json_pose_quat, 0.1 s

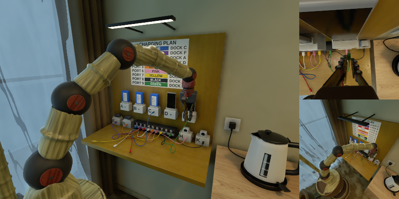R 695 -303 201, 20 -1 -98, -4 -100 0, 11. Base. Camera -181 -457 552, 87 42 -26, 43 -90 0
{"arm": {"position": [0.695, -0.303, 0.201], "rotation": [0.004, 0.995, -0.020, 0.100], "gripper": 0.011}, "base": [0.000, 0.000, 0.000]}

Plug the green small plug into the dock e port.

{"arm": {"position": [0.699, -0.304, 0.201], "rotation": [0.003, 0.995, -0.020, 0.096], "gripper": 0.000}}
